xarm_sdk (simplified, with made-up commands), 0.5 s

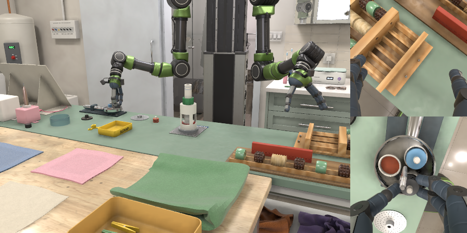R 337 -493 59, 0 0 -100, -98 -20 1, 22, tips 0 -20 145, 12 19 146, -12 19 146. L 486 433 143, 44 24 -87, 47 -88 0, 126, tips 0 75 145, 12 -74 147, -12 -74 147. Base. Camera 1768 370 465, -90 -33 -28, -34 94 -2
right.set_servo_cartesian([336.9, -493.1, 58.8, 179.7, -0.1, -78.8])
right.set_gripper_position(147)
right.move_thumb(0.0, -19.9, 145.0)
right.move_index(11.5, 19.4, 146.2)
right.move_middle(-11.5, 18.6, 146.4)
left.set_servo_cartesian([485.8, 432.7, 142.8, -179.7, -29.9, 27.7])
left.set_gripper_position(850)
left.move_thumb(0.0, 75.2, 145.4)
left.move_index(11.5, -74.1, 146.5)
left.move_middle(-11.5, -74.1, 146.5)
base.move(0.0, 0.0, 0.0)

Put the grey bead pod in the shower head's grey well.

right.set_servo_cartesian([336.6, -492.5, 51.8, 179.7, -0.1, -78.7])
right.set_gripper_position(48)
right.move_thumb(0.0, -13.3, 142.3)
right.move_index(11.5, 12.8, 144.3)
right.move_middle(-11.5, 12.1, 144.5)
left.set_servo_cartesian([485.7, 432.7, 142.8, -179.8, -29.9, 27.7])
